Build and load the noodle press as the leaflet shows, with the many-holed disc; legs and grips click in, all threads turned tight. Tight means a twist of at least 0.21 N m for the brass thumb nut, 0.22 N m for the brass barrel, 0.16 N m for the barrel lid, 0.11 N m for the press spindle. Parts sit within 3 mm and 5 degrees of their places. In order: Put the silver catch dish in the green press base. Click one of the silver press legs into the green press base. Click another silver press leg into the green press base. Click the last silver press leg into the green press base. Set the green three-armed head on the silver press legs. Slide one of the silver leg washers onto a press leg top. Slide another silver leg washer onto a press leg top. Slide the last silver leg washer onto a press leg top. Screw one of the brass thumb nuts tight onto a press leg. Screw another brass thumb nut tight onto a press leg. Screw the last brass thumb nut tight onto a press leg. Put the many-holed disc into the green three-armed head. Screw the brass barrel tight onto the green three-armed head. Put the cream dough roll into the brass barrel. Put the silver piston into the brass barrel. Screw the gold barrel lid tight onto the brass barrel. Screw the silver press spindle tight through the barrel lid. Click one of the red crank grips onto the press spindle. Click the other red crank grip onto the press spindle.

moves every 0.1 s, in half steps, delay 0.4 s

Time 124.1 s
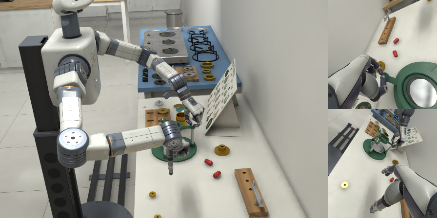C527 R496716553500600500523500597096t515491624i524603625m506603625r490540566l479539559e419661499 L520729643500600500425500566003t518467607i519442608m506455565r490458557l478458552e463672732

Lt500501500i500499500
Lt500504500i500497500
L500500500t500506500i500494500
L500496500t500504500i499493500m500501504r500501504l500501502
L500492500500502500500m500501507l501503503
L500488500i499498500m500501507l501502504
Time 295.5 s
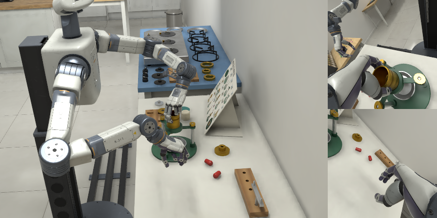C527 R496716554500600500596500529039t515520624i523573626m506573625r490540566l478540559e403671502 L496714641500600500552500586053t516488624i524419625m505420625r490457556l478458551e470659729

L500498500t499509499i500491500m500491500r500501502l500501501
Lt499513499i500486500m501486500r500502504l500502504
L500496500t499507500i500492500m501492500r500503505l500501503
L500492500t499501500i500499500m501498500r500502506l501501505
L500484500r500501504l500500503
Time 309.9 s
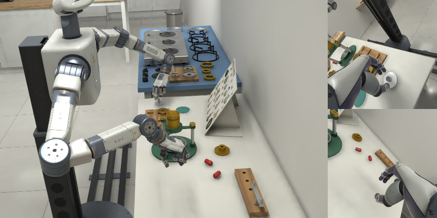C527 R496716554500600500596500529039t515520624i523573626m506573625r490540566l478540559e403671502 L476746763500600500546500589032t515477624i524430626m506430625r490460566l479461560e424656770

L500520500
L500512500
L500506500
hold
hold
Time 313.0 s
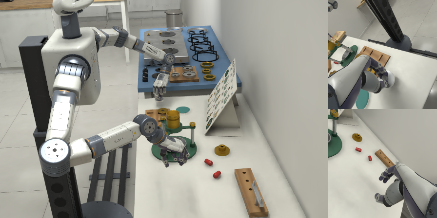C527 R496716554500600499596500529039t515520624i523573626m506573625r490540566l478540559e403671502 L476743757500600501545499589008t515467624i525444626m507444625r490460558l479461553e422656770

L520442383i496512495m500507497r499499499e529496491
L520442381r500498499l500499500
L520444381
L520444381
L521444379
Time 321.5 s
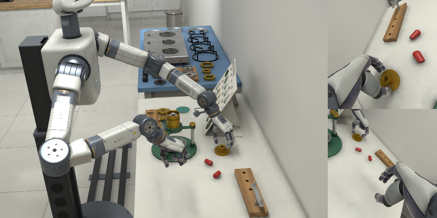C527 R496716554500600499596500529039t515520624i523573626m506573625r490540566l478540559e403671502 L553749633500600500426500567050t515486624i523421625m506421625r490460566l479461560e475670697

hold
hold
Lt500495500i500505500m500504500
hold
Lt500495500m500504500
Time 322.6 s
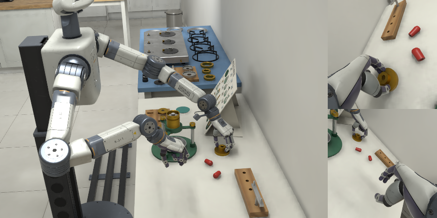C527 R496716554500600500596500529039t515520624i523573626m506573625r490540566l478540559e403671502 L553752633500600500426500567039t515480624i523427625m506426625r490460566l479461560e474673694

Lt500501500i501500500m500504501
Lt500501500m500504501
Lm500505500
Lt501485496i499508498m500505497r500499499l500500499
Lt502474493i498513497m500509495r500500497l501500497
Lt501481496i499509498m500507497
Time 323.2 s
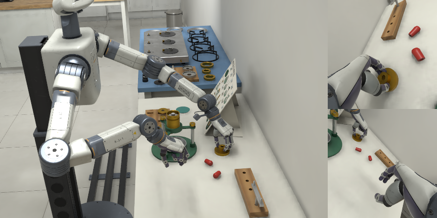C527 R496716554500600500596500529039t515520624i523573626m506573625r490540566l478540559e403671502 L553752633500600500426500567029t515477625i524433626m506433626r490460566l479461560e474673694

Lt501480495i498510498m500509497r500500497l501499497
Lt501477493i498512496m500511496r500500497l501499497
L500500500t502475492i498513496m499512495r500500497
Lr500500497l500500498
L500496500t502473491i498513496r500500497l500500498
L500476500m500512495l500500498
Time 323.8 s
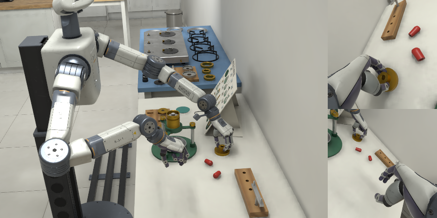C527 R496716554500600500596500529039t515520624i523573626m506573625r490540566l478540559e403671502 L553752633500600500426500567025t516474624i524435626m506434625r490460562l479461556e474673694

L498450500t502471489i498515495m500513494r500499498l500499498
L488422503t503468487i497516494m500515493e516452558
L474404503t503466487i497517494m500516493l500499499e515440570
L453394507r499499499l500499499e508436581
L433390509e499438586
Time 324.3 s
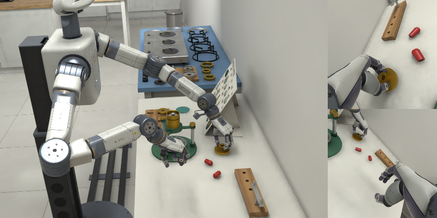C527 R496716554500600500596500529039t515520624i523573626m506573625r490540566l478540559e403671502 L553749633500600500426500567024t515474624i524435625m506434625r491460558l479460553e474672695

L420392512r499499499l500499499e491440586
L414394511e486444577
L410396511e483446569
L408398513500500502500r500498499e482450558
L406402512e480446554
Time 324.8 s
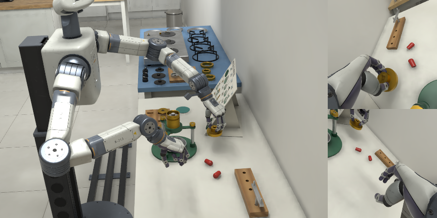C527 R496716554500600500596500529039t515520624i523573626m506573625r490540566l478540559e403671502 L543726635501600500426500567024t515474624i524435625m506434625r490459557l478459551e477657714

L402408512
L398420513500500502500
L398440513
L421494510
L447542507
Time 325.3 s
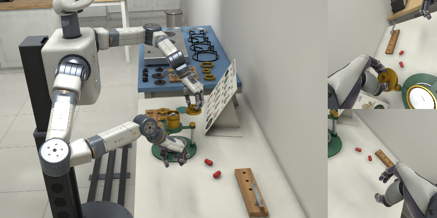C527 R496716554500600500596500529039t515520624i523573626m506573625r490540566l478540559e403671502 L517697638501600500426501567024t515474624i524435625m506434625r490457556l478458551e472643732

L476562503e496528502
L492554501
L498528498
L498508498
L498498500
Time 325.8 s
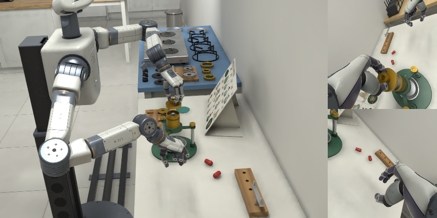C527 R496716554500600500596500529039t515520624i523573626m506573625r490540566l478540559e403671502 L497692641501600500425501567024t515474624i524435625m506434625r490457556l478458551e467641740

Lt505466486
hold
L500502500
L498506500
L498508500
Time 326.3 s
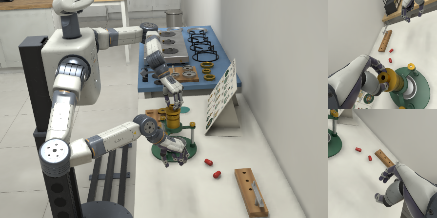C527 R496716554500600500596500529039t515520624i523573626m506573625r490540566l478540559e403671502 L496700641500600500425500567024t515474624i524435625m506434625r490457556l478458551e467644740

L498506500
L500504500
L500504500
L500506500
L500506500
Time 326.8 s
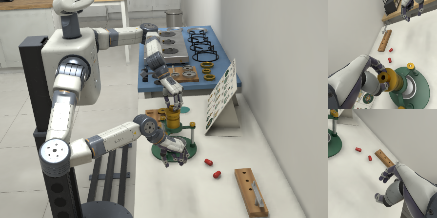C527 R496716554500600500596500529039t515520624i523573626m506573625r490540566l478540559e403671502 L496701641500600500425500567024t515473624i524435625m506434625r490457556l478458551e467645740

L500506500500500498500
L498506500t503468487i497519493
L498504502500500500500
L500498500500500500500
hold
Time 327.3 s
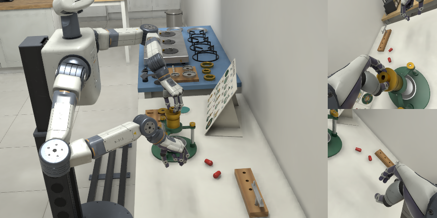C527 R496716553500600500596500529039t515520624i523573626m506573625r490540566l478540559e403671502 L496703641500600500426500567024t516473624i524435625m506434625r490457556l478458551e467646740

hold
hold
hold
hold
Lt502469488i498518494m499515494
L498500502t501484496i499509498m500508498
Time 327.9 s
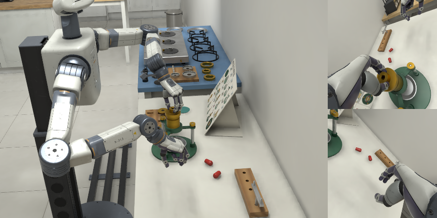C527 R496716554500600500596500529039t515520624i523573626m506573625r490540566l478540559e403671502 L496703641501600500426501567024t516473624i524435625m506434625r490457556l478458551e467647740

L498500502500502502500t500501500i499500500m501500500
Lt500503500i499498500m500498500
L502502504t500504500i499496500m500496500
L516502518t500506499i500493499m500494499r500502502l500501502
L527504533502500502500t499505500m500494499r500501504l500501503
L514502542t499503500i499496499m500498499r500502507l501502506
L490500535t500500501i500499500r500501506l500501504
L474500495i500501500r500501503
L469500454t500499500r500500502l500500502
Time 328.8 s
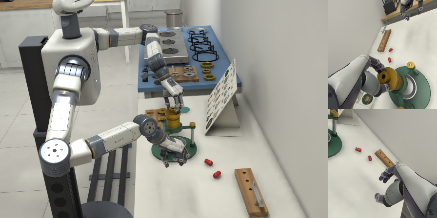C527 R496716553500600500596500529039t515520624i523573626m506573625r490540566l478540559e403671502 L497703642500600500426501567034t516477624i524429626m506429626r490457556l478458551e466646741

L452502443r500500502
L441502446i501507500e526510463
L485500450i500506500r500500502l501500501e529504457
L541502458i500502500m500507499e529500455
L551502495i500499500m500502500e507494491
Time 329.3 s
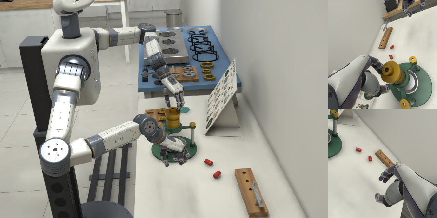C527 R496716554500600499596500529039t515520624i523573626m506573625r490540566l478540559e403671502 L497704647500600500425500567040t515480625i522424625m506427625r490459563l478460556e464647744

L533502534i500499500l500501501e485488529
L536500544m500499500
L546500539t491499500
L519500550t491495499
L474502556t497486498i500504499m500504499r500500499l501500499
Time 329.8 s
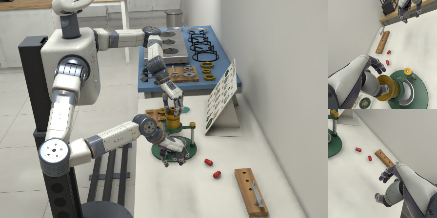C527 R496716553500600499596500529039t515520624i523573626m506573625r490540566l478540559e403671502 L496704635499600500426499568037t517480624i524428625m506428625r490459566l479460558e470647735

L454502515t501481496i499509498m500509498r500500497l501500497
L455500465t502482496i499510498m500509498
L448500444t500506501i501498500m500496501r500500501l500500501
L440502443500502502500i502498501l500500502e526510463
L482504446t502513503i502500501m500493502
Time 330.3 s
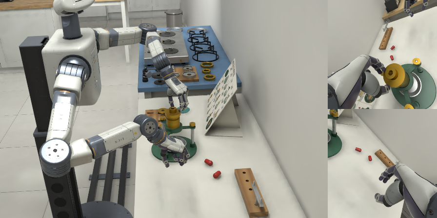C527 R496716554500600500596500529039t515520624i523573626m506573625r490540566l478540559e403671502 L500704647499600500426500567037t515479624i524427625m506428625r490459566l478461559e463646745

L533504453t500505501r500500501l500500501
L547500495m500502500
L534500536t500499500m500501500
L536500544
L546500537t492498500
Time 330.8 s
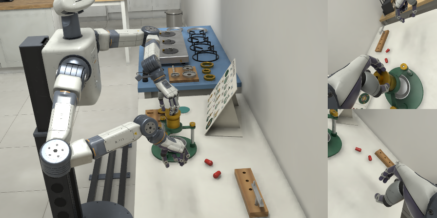C527 R496716553500600500596500529039t515520624i523573626m506573625r490540566l478540559e403671502 L490704638500600500426500567037t515477624i523427625m506424626r490459565l479461559e469648737

L517502548t490493499e474490539
L472502555t494491499e460490554
L454500515t499498500
L451502467t502500500i499509499
L441500446i500517498
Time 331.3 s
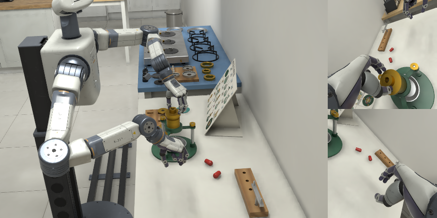C527 R495716554501600499596500529039t515520624i523573626m506573625r490540566l478540559e403671502 L501704642500600500426500567044t517486625i524427626m506427625r490460566l478461559e467647739

L447502452t502501500i500512498
L489504451i500511498
L541502458i500501500m501507499
L547500495i500496501m501503499e509486489
L530500535m500501500
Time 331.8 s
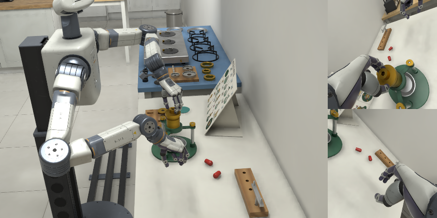C527 R496716554500600499596500529039t515520624i523573626m506573625r490540566l478540559e403671502 L495704643501600500425501566040t514478624i524421626m506426626r490460566l478461559e466648741

L536500542m500499500
L546502537t493498499
L519502550t490493499
L472502555t494491499
L454500515t499497500
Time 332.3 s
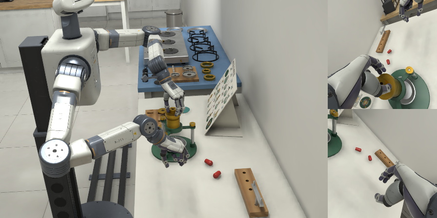C527 R496716553500600500596500529039t515520624i523573626m506573625r490540566l478540559e403671502 L497704636499600500426499567037t519480625i524429625m507429625r490460566l478461559e469647737

L453502467t501500500
L449502446t502501500
L443502446i501508499e526508463
L485502450t501501500i501508499
L537502458i500502500m501507499
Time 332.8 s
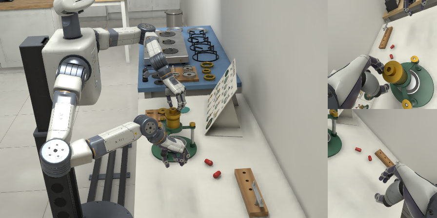C527 R496716554500600500596500529039t515520624i523573626m506573625r490540566l478540559e403671502 L498704648500600500425500567037t513478624i523425626m507427625r490460566l478461559e463647745

L547500495i500499500m500503500
L533500534m500501500
L538500544m500499500
L548500537i500499500
L523500533t484501500
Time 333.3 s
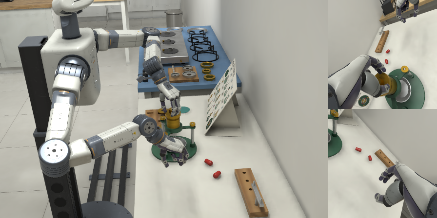C527 R496716553500600500596500529039t515520624i523573626m506573625r490540566l478540559e403671502 L492705636500600500426500567036t515479624i524429625m506427625r490460566l479461559e470649734

L487504529t482497500e483494526
L478504514t480498500
L480500496t484496499
L483498486t499499500
L491498491500500500500t504500500
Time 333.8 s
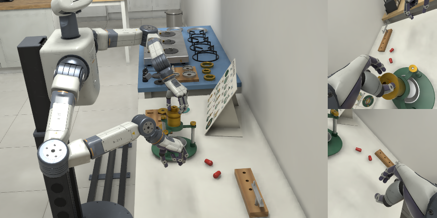C527 R495716553501600500596499529039t515520624i523573626m506573625r490540566l478540559e403671502 L500704640499600500426500567039t530481624i524427625m507428625r490460566l479461559e467647739

hold
hold
hold
hold
L500500500500502500500
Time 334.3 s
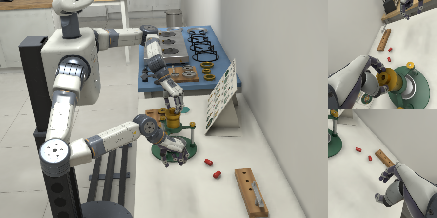C527 R496716553500600500596500529039t515520624i523573626m506573625r490540566l478540559e403671502 L496704641500600500426500567037t512479624i524427625m507427625r490460566l479461559e467647740

L502500500500506500500
Lt501496500i500504500m500505500
L500500500500502500500
Li500504500
Lt500497500i500504500m500505500
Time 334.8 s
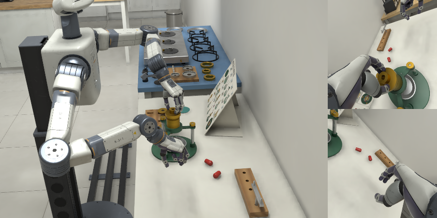C527 R496716554500600500596500529039t515520624i523573626m506573625r490540566l478540559e403671502 L496704641500600500426500567037t514479624i524427625m507427625r490460566l479461559e467647740

Lt500497500i500504500
Lt500501500i500504500m499500500
Lt501493498i500503499m499503498
Lt502476493i499510497m499511496r500500498l500499498
Lt503469489i498514495m500514494r500500497l501500497
